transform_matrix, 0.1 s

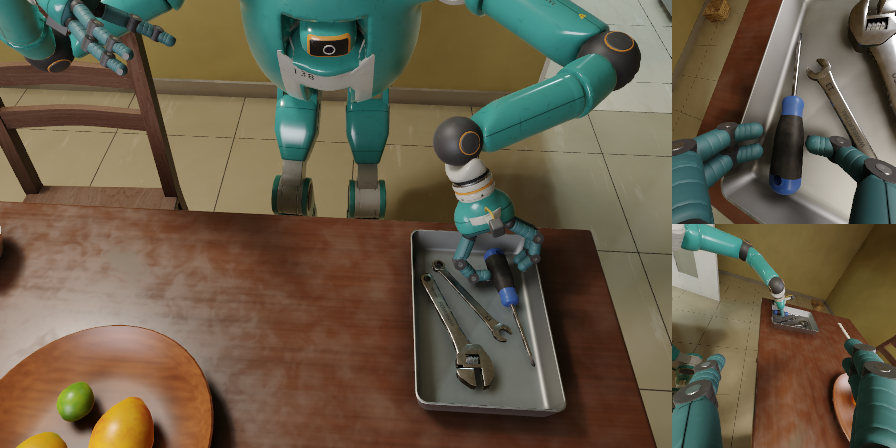R 437 -230 325, 24 86 -44, 93 -7 36, 126, tips 0 -75 146, 12 74 147, -12 74 147. L 581 321 31, 41 43 -80, 23 -90 -36, 41, tips 0 30 130, 12 -28 131, -12 -28 131. Camera 1101 83 754, -64 -4 -77, -6 100 0
right matrix: -0.282 0.928 0.242 0.437 0.497 -0.074 0.864 -0.230 0.820 0.364 -0.441 0.325; gripper: 0.126; thumb: 0.000 -0.075 0.146; index: 0.012 0.074 0.147; middle: -0.012 0.074 0.147
left matrix: 0.879 0.234 0.415 0.581 0.040 -0.904 0.425 0.321 0.474 -0.357 -0.805 0.031; gripper: 0.041; thumb: 0.000 0.030 0.130; index: 0.012 -0.028 0.131; middle: -0.012 -0.028 0.131

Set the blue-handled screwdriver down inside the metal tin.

left matrix: 0.873 0.239 0.425 0.581 0.046 -0.908 0.416 0.321 0.486 -0.343 -0.804 0.066; gripper: 0.052; thumb: 0.000 0.035 0.133; index: 0.012 -0.034 0.134; middle: -0.012 -0.034 0.133
